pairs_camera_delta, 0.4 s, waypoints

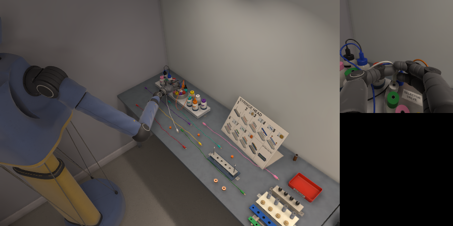R 54 -272 2056, 58 -52 63, 81 29 -51, 0, tips 0 -13 161, 15 2 158, -15 12 161. Base. Camera 1402, -10 -71 -70

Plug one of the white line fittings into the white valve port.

position x=+2 y=+5 z=+6 rotation rx=-0.1 ry=+0.0 rz=+0.1 thumb thumb_x=+0 thumb_y=+24 thumb_z=-19 index index_x=+0 index_y=-12 index_z=-9 middle middle_x=+0 middle_y=-21 middle_z=-11 | base forward=+0 left=+0 turn_left=+0.0
